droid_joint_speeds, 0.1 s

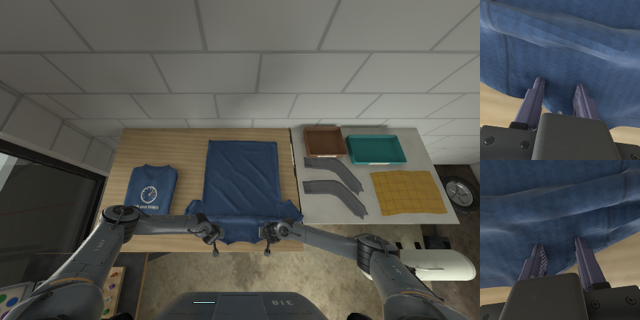R joints 16 33 -87 85 -29 -50 110, 178 -142 15, 0 0 -100, 0 -100 0, 40. L joints 36 26 -115 84 -31 -42 136, 176 128 15, 0 0 -100, 0 -100 0, 40. Torso joints 785. Base. Head 0 69. Camera 216 0 1012, 36 0 -93, 0 -100 0

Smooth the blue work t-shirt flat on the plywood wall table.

[-0.02, 0.00, -0.04, -0.01, 0.07, 0.00, -0.03, 0.57, -0.02, 0.01, -0.01, 0.03, 0.03, -0.03, -0.01, 0.57, 0.000, 0.000, 0.000, 0.00, 0.00, 0.00]
